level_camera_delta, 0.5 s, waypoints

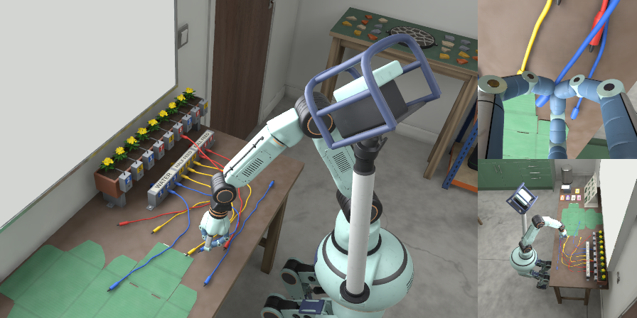R 3 1185 920, -10 99 -9, 66 0 -75, 0, tips 0 -12 132, 3 3 133, -7 5 132. Base. Camera 1228, 5 65 75, 100 -8 0

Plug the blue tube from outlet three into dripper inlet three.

R511434598499531501522t500523480i473483464m526485469 B500500500
